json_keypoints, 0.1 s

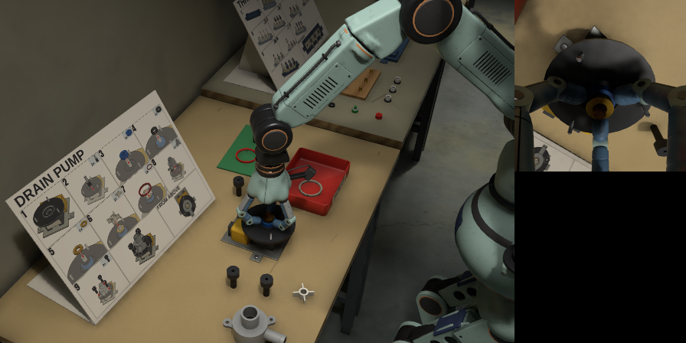R 402 336 62, 0 0 -100, -36 93 0, 32, tips 0 -24 133, 20 12 133, -21 12 132. Base. Camera -73 1094 976, 42 -63 -65, -83 -56 1
{"arm": {"points": [401.4, 336.6, 182.0, 411.1, 312.2, 62.1, 392.3, 360.4, 61.9], "thumb": [0.0, -24.2, 132.8], "index": [19.6, 11.6, 132.8], "middle": [-21.1, 12.4, 132.3]}, "base": [0.0, 0.0, 0.000]}

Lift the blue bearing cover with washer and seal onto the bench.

{"arm": {"points": [401.5, 336.6, 182.0, 409.8, 315.5, 62.0, 393.6, 357.1, 61.9], "thumb": [0.0, -21.2, 132.8], "index": [15.6, 8.6, 132.8], "middle": [-17.1, 10.4, 132.3]}, "base": [-0.1, -0.1, 0.000]}
